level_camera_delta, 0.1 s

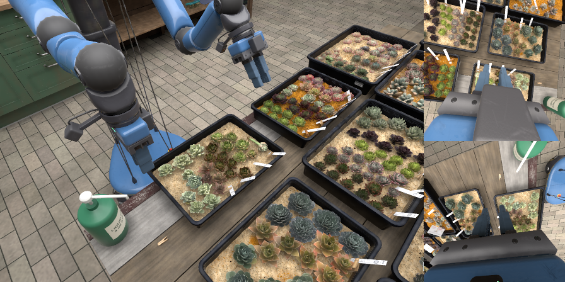R -164 440 339, 8 99 -9, -62 12 78, 23. L 126 425 608, 41 79 -46, -74 0 -67, 24. Camera 839, -2 74 67, 100 3 0

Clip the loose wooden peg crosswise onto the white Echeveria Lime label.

R500519500 L500519500
